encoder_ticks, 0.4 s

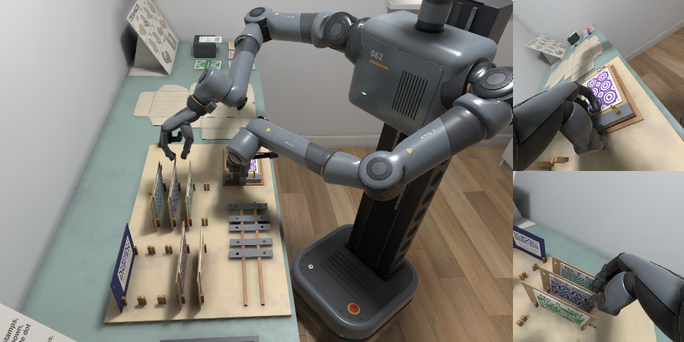R joints 26 81 -44 120 35 -60 99, 585 -315 166, 16 23 -96, 83 -56 0, 14, tips 17 32 123, 25 62 124, 6 62 124, -13 40 66. L joints 59 -1 -70 70 79 -58 -42, 407 -261 34, -1 0 -100, 40 92 -1, 13, tips 17 -26 108, 26 -66 109, 6 -44 74, -13 -40 65. Torso joints 638. Base. Camera 924 459 814, -48 -59 -65, -80 60 3
2346,2968,1552,3418,2452,1360,3172,14,17,32,123,25,62,124,6,62,124,-13,40,66,2720,2034,1248,2847,2949,1385,1568,13,17,-26,108,26,-66,109,6,-44,74,-13,-40,65,638,0,0,2048

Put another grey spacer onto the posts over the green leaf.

2346,2968,1552,3418,2451,1360,3172,15,17,31,123,25,63,124,6,62,124,-13,40,67,2736,2054,1266,2892,2949,1360,1600,13,17,-26,108,25,-66,109,6,-44,75,-13,-40,67,638,0,0,2048
